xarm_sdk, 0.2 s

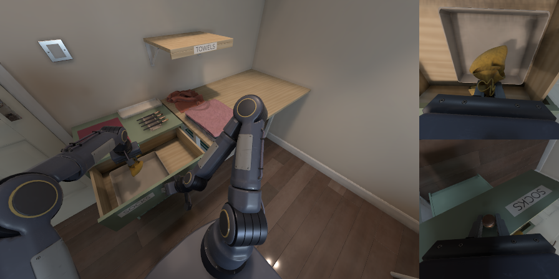R 396 -92 85, 58 40 -71, 1 87 50, 27. L 593 -28 151, 20 -2 -98, 10 99 0, 14. Base. Head -40 45. Camera 35 -53 724, 54 -45 -71, -64 -77 0
right.set_servo_cartesian([395.7, -91.7, 84.9, 145.1, 29.8, 160.0])
right.set_gripper_position(212)
left.set_servo_cartesian([592.6, -27.8, 151.1, 179.9, 11.9, 174.2])
left.set_gripper_position(109)
base.move(0.0, 0.0, 0.0)
head.move(-40.0, 45.1)

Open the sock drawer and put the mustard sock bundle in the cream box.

right.set_servo_cartesian([396.0, -92.6, 84.2, 144.8, 29.7, 159.9])
right.set_gripper_position(0)
left.set_servo_cartesian([599.0, -26.3, 98.2, 180.0, 12.0, 174.5])
left.set_gripper_position(60)
